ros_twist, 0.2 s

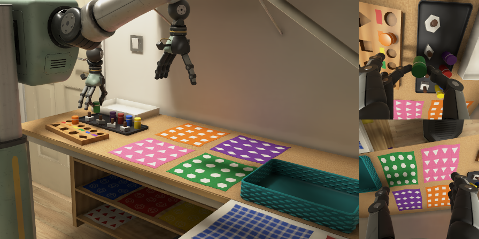R 380 -363 1110, 0 0 -100, 1 100 0, 126, tips 0 -75 145, 23 74 147, 0 74 147, -23 74 147. L 478 206 896, 1 0 -100, 100 1 1, 27, tips 0 23 145, 23 -78 145, 0 -21 146, -23 -78 145. Base. Camera -724 -1275 1373, 75 60 -28, 64 -77 3

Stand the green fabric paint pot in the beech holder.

right_twist: {linear: {x: 0.000, y: 0.000, z: 0.000}, angular: {x: 0.00, y: 0.00, z: 0.00}}
right_gripper: {position: 0.126}
right_thumb: {thumb_x: 0.000, thumb_y: 0.000, thumb_z: 0.000}
right_index: {index_x: 0.000, index_y: 0.000, index_z: 0.000}
right_middle: {middle_x: 0.000, middle_y: 0.000, middle_z: 0.000}
right_ring: {ring_x: 0.000, ring_y: 0.000, ring_z: 0.000}
left_twist: {linear: {x: -0.141, y: -0.079, z: 0.000}, angular: {x: -0.02, y: 0.02, z: -0.03}}
left_gripper: {position: 0.012}
left_thumb: {thumb_x: 0.000, thumb_y: 0.000, thumb_z: 0.000}
left_index: {index_x: 0.000, index_y: 0.000, index_z: 0.000}
left_middle: {middle_x: 0.000, middle_y: 0.000, middle_z: 0.000}
left_ring: {ring_x: 0.000, ring_y: 0.000, ring_z: 0.000}
cmd_vel: {linear: {x: 0.000, y: 0.000}, angular: {z: 0.00}}
